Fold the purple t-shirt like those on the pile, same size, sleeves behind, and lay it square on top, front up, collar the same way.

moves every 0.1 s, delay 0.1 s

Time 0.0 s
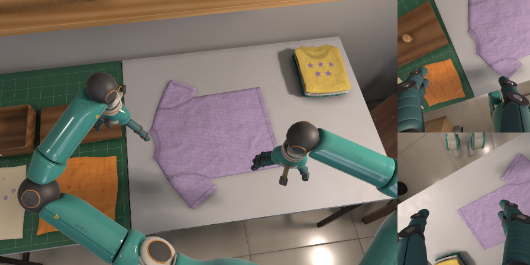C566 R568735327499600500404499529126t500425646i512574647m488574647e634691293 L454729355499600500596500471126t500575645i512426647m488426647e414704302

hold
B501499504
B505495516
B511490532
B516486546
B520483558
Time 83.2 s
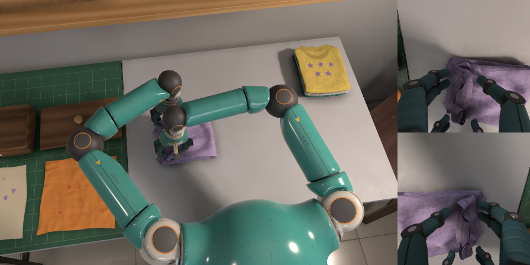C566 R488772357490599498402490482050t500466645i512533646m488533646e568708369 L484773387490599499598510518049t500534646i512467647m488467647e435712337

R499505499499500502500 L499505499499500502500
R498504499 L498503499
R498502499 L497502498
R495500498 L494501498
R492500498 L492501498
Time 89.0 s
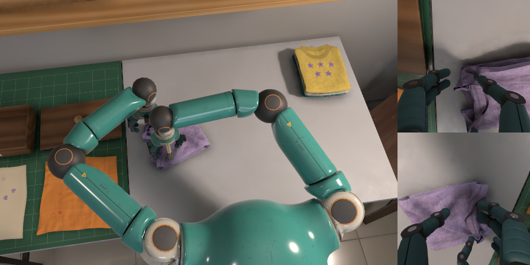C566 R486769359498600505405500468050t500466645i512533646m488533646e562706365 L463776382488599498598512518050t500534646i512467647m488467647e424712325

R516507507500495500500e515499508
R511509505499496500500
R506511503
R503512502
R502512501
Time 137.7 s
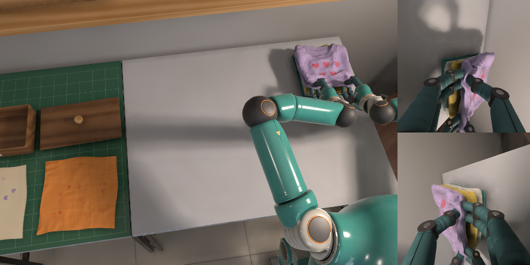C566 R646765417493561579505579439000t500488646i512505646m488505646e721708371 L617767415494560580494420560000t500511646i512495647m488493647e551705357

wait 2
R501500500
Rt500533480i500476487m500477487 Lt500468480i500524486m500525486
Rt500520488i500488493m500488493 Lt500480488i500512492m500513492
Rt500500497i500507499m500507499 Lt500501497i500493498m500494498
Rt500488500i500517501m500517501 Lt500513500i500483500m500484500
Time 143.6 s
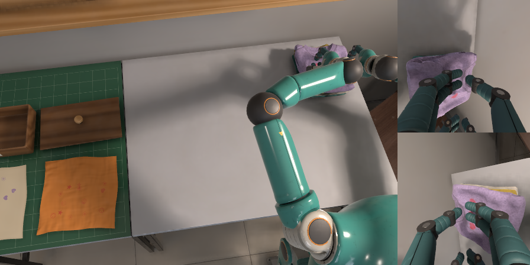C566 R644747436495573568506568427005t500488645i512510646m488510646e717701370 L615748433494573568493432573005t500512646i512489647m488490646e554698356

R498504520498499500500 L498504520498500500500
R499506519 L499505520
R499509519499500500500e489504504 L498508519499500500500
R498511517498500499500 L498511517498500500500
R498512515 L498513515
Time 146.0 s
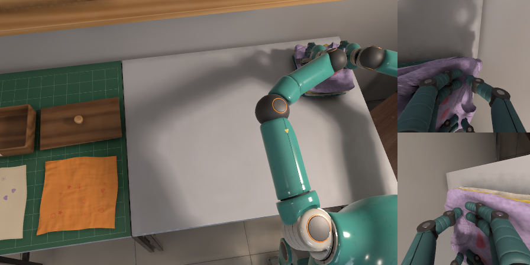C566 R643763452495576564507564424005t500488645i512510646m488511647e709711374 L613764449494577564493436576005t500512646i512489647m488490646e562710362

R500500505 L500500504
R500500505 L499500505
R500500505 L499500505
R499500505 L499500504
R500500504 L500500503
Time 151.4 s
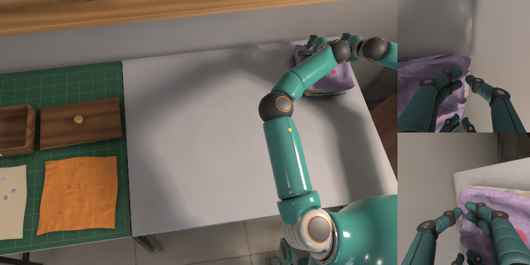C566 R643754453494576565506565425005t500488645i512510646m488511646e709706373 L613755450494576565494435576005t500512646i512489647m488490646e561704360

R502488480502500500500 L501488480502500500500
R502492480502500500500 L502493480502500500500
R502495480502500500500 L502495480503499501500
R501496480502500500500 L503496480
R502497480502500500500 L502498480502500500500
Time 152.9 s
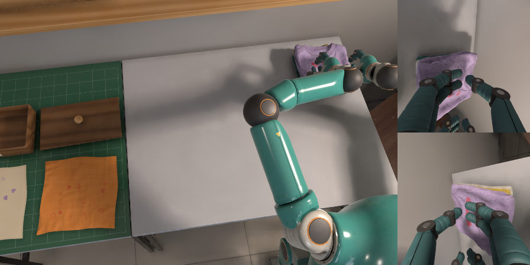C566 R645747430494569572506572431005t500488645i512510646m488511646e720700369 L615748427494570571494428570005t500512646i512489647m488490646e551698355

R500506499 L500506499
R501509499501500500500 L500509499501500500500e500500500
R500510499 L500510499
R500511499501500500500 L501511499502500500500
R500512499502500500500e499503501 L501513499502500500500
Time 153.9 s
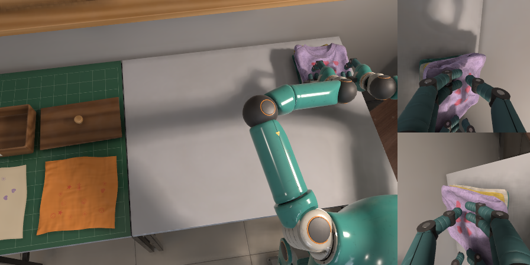C566 R645759430494568574506574433005t500488645i512510646m488511646e720706371 L615760427493567574495426567005t500512646i512489647m488490646e551703357

R500511502 L499510502
R500509502 L499508503
R500506502 L500507502
R500503501
hold
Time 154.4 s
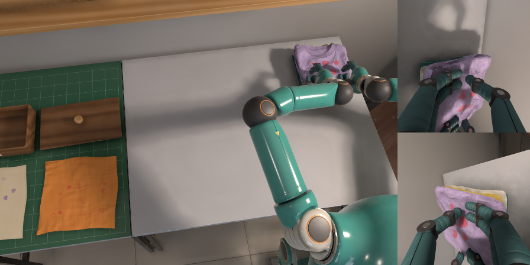C566 R645763431494568574506574433005t500488645i512510646m488511646e719708371 L615764428493567574495426567005t500512646i512489647m488490646e552706358

L500500500
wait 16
R500495500 L500495500
R500490500 L500489500
R500484499 L500484499499500500500e500489497
R500482499 L500482499e500486496
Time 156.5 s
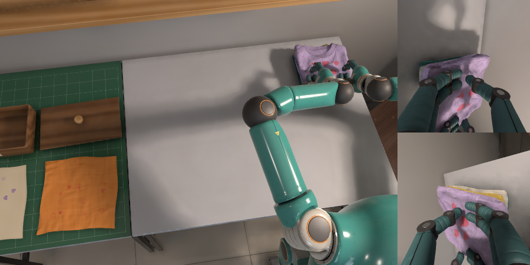C566 R645760431494568573506574433005t500488645i512510646m488511646e720706371 L615761428494567574495426567005t500512646i512489647m488490646e551704357

R500484499 L500483500
R500488500499499500500 L500487500499500499500
R500492500 L500492500
hold
hold
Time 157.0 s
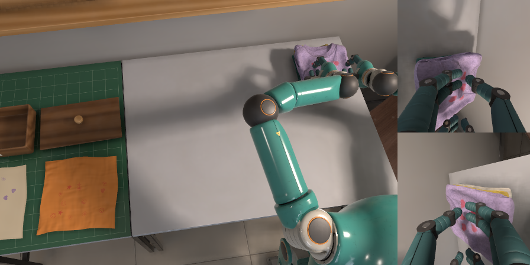C566 R645754430493568573506573432005t500488645i512510646m488511646e721703370 L615755428494568573494427568005t500512646i512489647m488490646e551700356

hold
R500498497500501499500t500495500i500505500m500505500 L499498496499500501500t500504500i500496500m500495500
R500495494499501499500t500487500i500514500m500513500 L499495492t500513500i500488500m500487500
R500492491t500479500i500521500m500521500 L499492489499500500500t500520500i500480500m500479500
R501491489498500500500t500475500i500526500m500526500 L499491487498500500500t500525500i500475500m500475500
R501490487t500473500i500527500m500527500 L498489486498499500500t500526500i500473500m500473500
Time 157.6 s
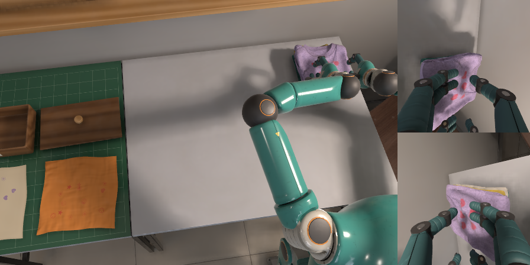C566 R645751427494569572506572431037t500472645i512526646m488526646e721701369 L614752424494569572494428569035t500527646i512475647m488475646e550698354

R501489486498500500500t500473500i500528500m500528500 L498489484498500500500t500527500i500472500m500472500
R501489484497500500500t500476500i500527500m500527500 L498489482497500500500t500527500i500472500m500472500
R502489483497500500500t500476500i500527499m500527499 L496489481497500500500t500527499i500473499m500473500
R503490481497500499500t500485500i500518499m500518499 L496490480497500500500t500517500i500484500m500484500
R503492480497500499500t500492500e503489495 L495493479497500500500i500490499m500490499e492490491
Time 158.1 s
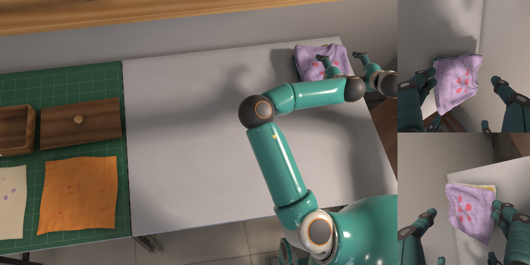C566 R646746419494572569506569428119t500432646i512569647m488568647e723697367 L613746415493572569494431572120t500569646i512432647m488432647e546694351

R503494479497500500500t500495499 L494494478496500499500t500504499
R503496478497500500500 L493495477496500499500t500502499
R504496478496501500500 L492497476496500500500
R505496478496501499500t500499500 L492497476496500500500
R505497477496500499500 L491497476496500500500
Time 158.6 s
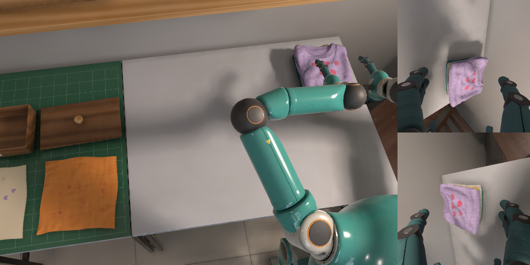C566 R648743407495576564506564424126t500425645i512574646m488574646e725693364 L609744402494577564494436577126t500575645i512427647m488426647e540690346

R505498477496500499500 L491498476496500500500
R505497477496500500500 L490498477496499500500e489493488
R505497478496500500500 L490499477496499500500
R506498479496500500500e505493494 L490498478497500500500
R506499480497500499500 L490499479497500499500
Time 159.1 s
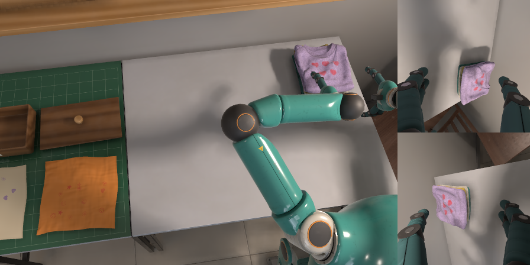C566 R650742394495581559507559420126t500425645i512574646m488574646e728690362 L604743389494581559493441581126t500575645i512427647m488426646e534688340

R505499481497500499500 L491499481497500499500
R505500483497500500500 L491500482497500500500
R505499485497500500500 L492499484497500500500
R504499486 L493499486497500500500
R504500488498500500500 L493500488
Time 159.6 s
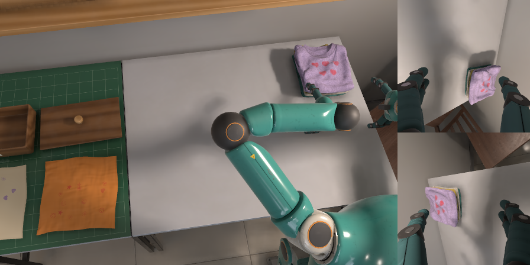C566 R653741385496584555507555417126t500425645i512574646m488574646e730689360 L599742379495584554493445583126t500575645i512427647m488426646e528688334

R503500490498500500500 L494500490499500500500
R502500494 L497500494499500500500
hold
hold
hold
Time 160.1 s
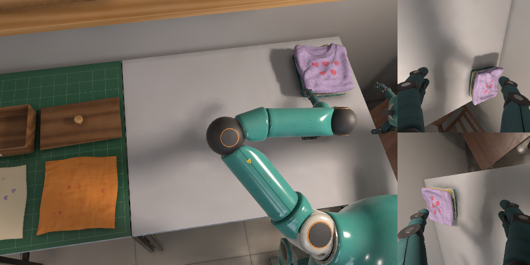C566 R654741381496585553507553416126t500425645i512574646m488574646e731688359 L597742376495585553493447584126t500575645i512427647m488426646e526688333

hold
hold
hold
hold
hold
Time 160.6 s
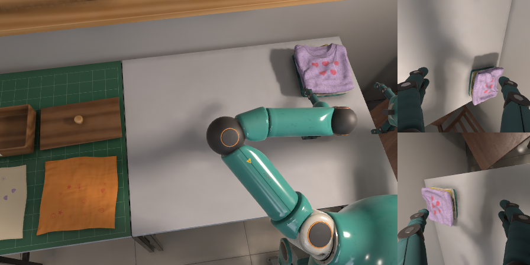C566 R654741381496585553507553416126t500425645i512574646m488574646e731688359 L597742376495585553493447584126t500575645i512427647m488426646e526688333

hold
hold
hold
hold
hold
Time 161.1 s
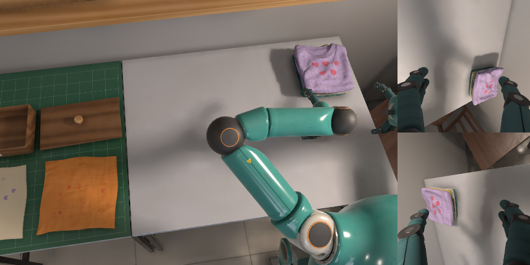C566 R654741381496585553507553416126t500425645i512574646m488574646e731688359 L597742376495585553493447584126t500575645i512427647m488426646e526688333

done
